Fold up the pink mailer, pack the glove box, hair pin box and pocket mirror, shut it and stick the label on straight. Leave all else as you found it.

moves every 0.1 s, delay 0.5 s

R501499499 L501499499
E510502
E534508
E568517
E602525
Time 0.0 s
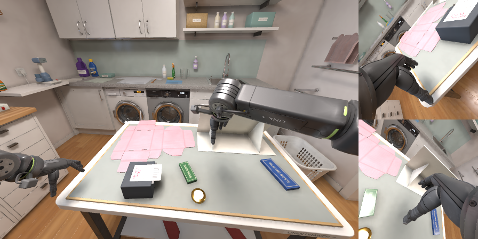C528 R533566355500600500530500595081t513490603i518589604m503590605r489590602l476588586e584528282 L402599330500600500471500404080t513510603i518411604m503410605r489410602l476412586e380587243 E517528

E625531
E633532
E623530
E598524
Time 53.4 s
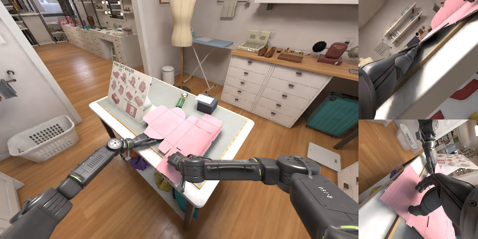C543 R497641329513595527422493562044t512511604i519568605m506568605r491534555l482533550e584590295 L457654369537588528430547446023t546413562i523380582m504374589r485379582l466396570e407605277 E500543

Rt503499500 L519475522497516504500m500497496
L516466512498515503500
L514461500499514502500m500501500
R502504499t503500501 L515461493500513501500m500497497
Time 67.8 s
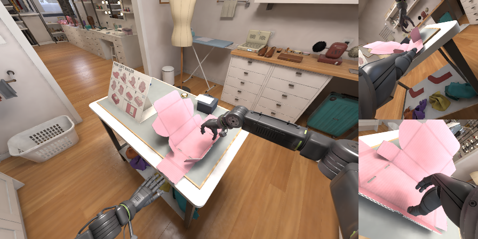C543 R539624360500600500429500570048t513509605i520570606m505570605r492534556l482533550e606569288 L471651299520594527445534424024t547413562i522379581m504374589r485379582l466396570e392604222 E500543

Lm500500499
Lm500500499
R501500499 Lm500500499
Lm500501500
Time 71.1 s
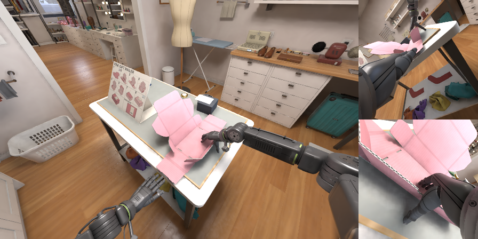C543 R541642359499600502427498569081t513489603i518589604m504590604r490590602l477586587e604578288 L471651299520594527445534424023t547413562i522379581m504374589r485379582l466396570e393604223 E500543

Rt500501500 L500517501
L501520503
L504516508
Rm500500502 L509509512
Rt500499500 L513502516
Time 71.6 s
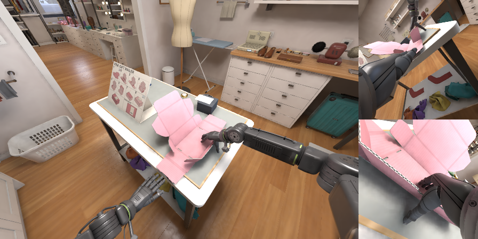C543 R541642359498600502427497569081t513489603i518589604m503590605r490590602l477586587e604578288 L471652299520594527445534424023t547413562i522379581m504374589r485379582l466396570e393605223 E500543

L515498517
L515492517498501501500
L517488518495501504500m501493491
L515490517493501505500m502489487
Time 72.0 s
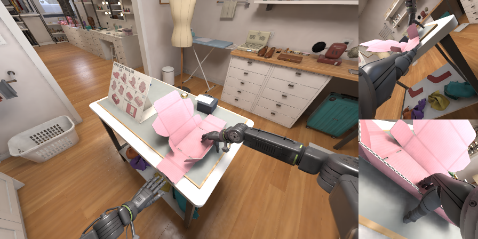C543 R541642359498600502427497569081t513490603i518589604m503590605r490590602l477587586e604578288 L472657300520594527445534424023t547413562i522379581m504374589r485379582l466396570e396607224 E500543

R503504505499500501500m503498500 L501505503500500500500m503484483 B500500500
Lm504475475
Rm503498500 Lm504475474
R502503501499500499500 L501504502498501501500m504480476
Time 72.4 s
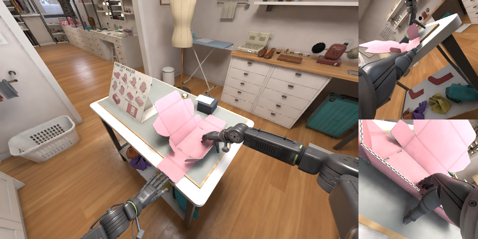C542 R542642360499600502428497569081t513489603i518589604m501591606r490590602l477587586e605578290 L476656305521593529446536424019t547413562i522379581m502383598r485379582l466396570e399610228 E500543

Lm503481476
Rm499499501 L502499503m503482476
R503506501497499498500 L498496498496502503500m503482476
R505508502496499497500 L493494494495503504500m503484477
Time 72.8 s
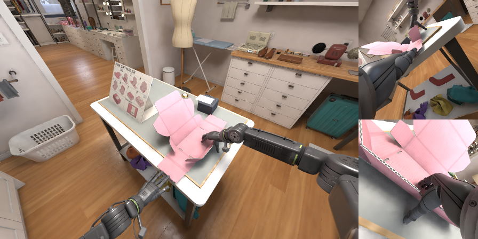C543 R542642360497600503428496569081t513489603i518589604m505590605r490590602l477587586e604578288 L475655304522593531447538424018t546413562i522379581m503384599r485379582l466396570e399610224 E500543

R505509502496499497500m498499501 L494497494m502489483
Rm498499501 L495504496m500497491
Rm497498501 L500506500m498501501
Rm497497501 L502506503m498504508
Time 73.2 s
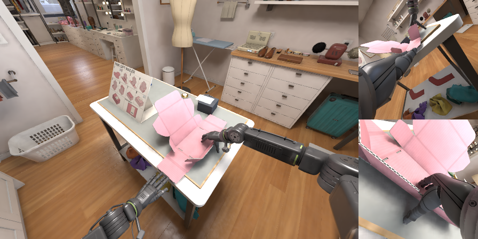C543 R542642359498600503428497569081t513489603i518589604m505590605r490590602l477587586e605578288 L475656303522593530447537424020t546413562i522379581m504380596r485379582l466396570e398609225 E500543

Rm496497502 Lm498505510
Rt499501500 L502502503
Rm495496502 Lm499503504
Rm495496502 Lm500502503
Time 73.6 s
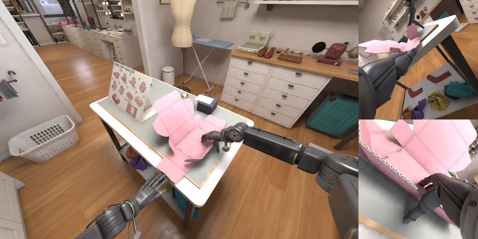C543 R542642360499600502426498568081t513489603i518589604m507591604r490590602l477587586e604578288 L472656302519595526444532424028t546413562i522379581m506365573r485379582l466396570e395607227 E500543

Rm495496503
Rm494496503
Rm494496503
Rt500499500
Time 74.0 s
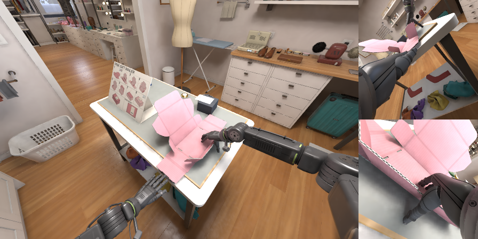C543 R542642360499600502426498568081t513490603i518589604m506591604r490590602l477587586e604578288 L473657302519595525443532424026t546413562i522379581m504369583r485379582l466396570e395608227 E500543

Rm493496502 L500501502
hold
Rm493495502
R503509501t500501500m493495502 L501501502
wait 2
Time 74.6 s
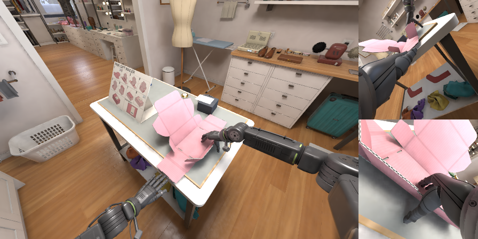C543 R542642360498600502426497567081t512489603i518589604m505590605r490590602l477587586e604578288 L473657302519595526443532424025t546413562i522379581m504371586r485379582l466396570e395608227 E500543

L501500502
L503500504
L505501506
L507502508
Rm495494502 L507502509
L507502509
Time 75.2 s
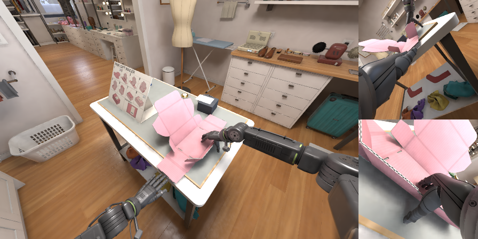C543 R542642360498600502426497567081t512490603i518589604m503590605r490590602l477587586e604578288 L473657303519595525443532424025t546413562i522379581m504371586r485379582l466396570e395608228 E500543

L507502509
L506501507
hold
Rm496494502 Lm500501501
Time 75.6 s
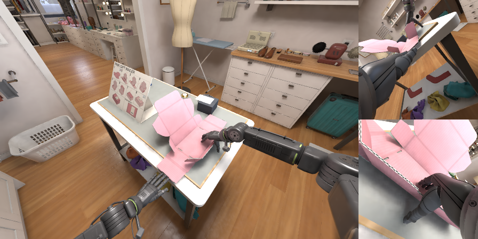C543 R542642360498600502426497567081t512490603i518589604m503590605r490590602l477587586e604578288 L475657304519595526443532424025t546413562i522379581m504371585r485379582l466396570e397609229 E500543

hold
hold
L505494504498499501500m500501501
L511488509497499502500
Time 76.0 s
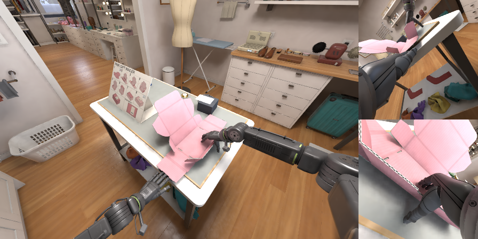C543 R542642360498600502426497567081t512490603i518589604m503590605r490590602l477587586e604578288 L476657306519595526444532424025t546413562i522379581m504370585r485379582l466396570e398611231 E500543

L519487521m500501501
Rm497494502 L526491532
L530496538
Rm497493502 L531497537
L524496528502500499500
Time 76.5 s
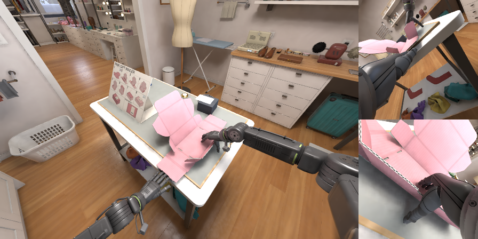C543 R542642360498600502426497567081t512490603i518589604m503590605r490590602l477587586e604578288 L478656307518595525444531423025t546413562i522379581m504372586r485379582l466396570e399612232 E500543

L515492518504500497500
L509488511504500497500m500499499
L506485508503500498500
L507484509
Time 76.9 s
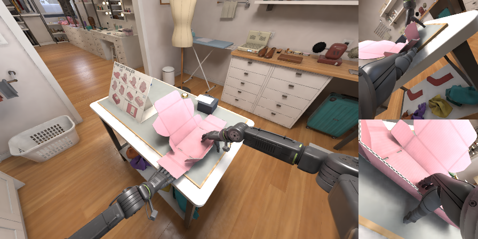C543 R542642360498600502426497567081t512490603i518589604m503590605r490590602l477587586e604578288 L486654317517596523444529423024t546413562i522379581m504372586r485379582l466396570e407618242 E500543

Rt501500500 L508484510m500497496
L509486510m500496496
L508489509m500495495
L506492507m500495494
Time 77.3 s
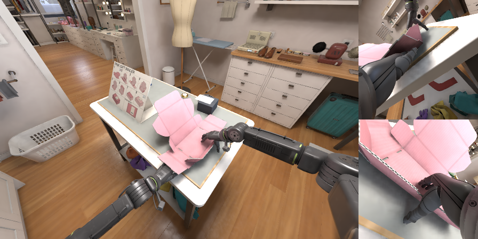C543 R542642360498600502426497567081t512489603i518589604m503590605r490590602l477587586e604578288 L490651322520594527445533424023t546413562i522379581m504374588r485379582l466396570e411619246 E500543

Lm500492491
Rt499501500
Lm500492490
Rt499501500 Lm500493490
